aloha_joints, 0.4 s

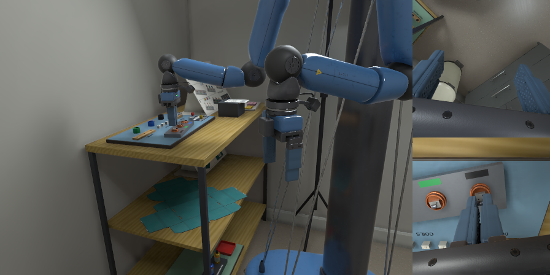R joints 17 7 98 0 -106 8, 461 -335 929, 0 0 -100, 43 90 0, 8. L joints 0 -23 129 0 -106 0, 287 215 939, 0 0 -100, 0 100 0, 94. Torso joints 795. Base. Camera 578 749 1200, -21 -93 -30, -97 24 -5
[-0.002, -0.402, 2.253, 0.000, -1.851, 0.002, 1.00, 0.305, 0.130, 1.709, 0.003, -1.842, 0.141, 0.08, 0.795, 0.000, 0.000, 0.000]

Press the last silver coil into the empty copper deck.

[-0.002, -0.403, 2.253, 0.000, -1.851, 0.002, 1.00, 0.305, 0.125, 1.688, 0.003, -1.816, 0.142, 0.00, 0.795, 0.000, 0.000, 0.000]
